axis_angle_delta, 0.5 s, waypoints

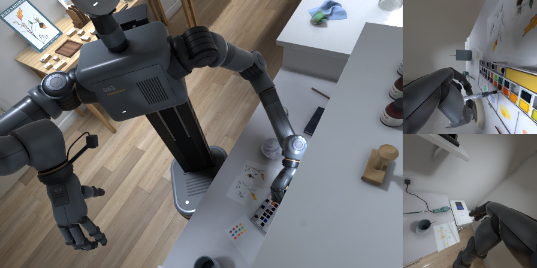R 494 -107 1258, 0 0 -100, 100 0 0, 96, tips 17 -13 122, 29 106 123, 6 107 125, -18 107 121. L 446 390 812, 74 13 -66, -30 94 -15, 1, tips 17 -33 108, 25 -57 109, 6 -44 69, -13 -41 62. Base. Camera 710 230 1796, -56 -9 -82, 17 96 -22

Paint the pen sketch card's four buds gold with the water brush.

right position: 0.0 0.0 0.0
left position: 0.1 1.5 -1.0; rotation: 0.73 -0.01 0.68 0.1; gripper: 0.0; thumb: 0.0 -0.2 -0.1; index: 0.0 0.2 -0.1; middle: 0.0 0.0 0.1; ring: 0.0 0.0 0.0
base: 0.1 0.0 0.0
